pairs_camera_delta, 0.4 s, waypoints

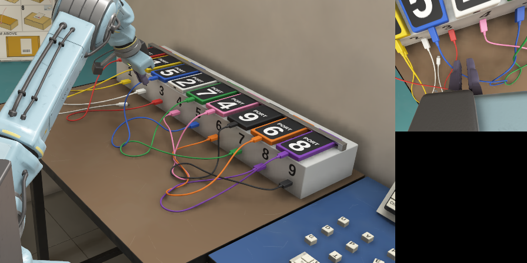R -147 -141 1433, 29 71 65, 57 41 -71, 10. Base. Camera 679, 6 -88 -47

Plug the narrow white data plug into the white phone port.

position x=-68 y=+8 z=+49 rotation rx=+1.3 ry=+3.5 rz=-0.8 grip=-3 | base forward=+0 left=+0 turn_left=+0.0
